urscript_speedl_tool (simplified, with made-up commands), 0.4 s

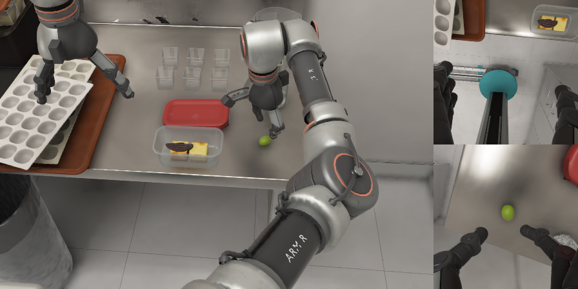R 92 737 684, 9 100 3, -45 1 89, 42, tips 0 -33 145, 23 103 129, 0 27 147, -23 103 129. L -249 518 572, 0 100 0, 100 0 -8, 126, tips 0 76 145, 23 -74 147, 0 -74 147, -23 -74 147. Camera 817, -2 76 65, 100 3 0

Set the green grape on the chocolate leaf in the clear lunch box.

right: speedl(in_tool([-0.001, 0.002, 0.009, 0.00, 0.00, 0.05]), a=5)
right: rq_move(190)
right: set_thumb([0.000, 0.017, 0.001])
right: set_index([0.000, -0.001, -0.001])
right: set_middle([0.000, 0.012, 0.001])
right: set_ring([0.000, -0.001, -0.001])
left: speedl(in_tool([0.000, 0.000, 0.000, 0.00, 0.00, 0.00]), a=5)
left: rq_move(0)
left: set_thumb([0.000, 0.000, 0.000])
left: set_index([0.000, 0.000, 0.000])
left: set_middle([0.000, 0.000, 0.000])
left: set_ring([0.000, 0.000, 0.000])
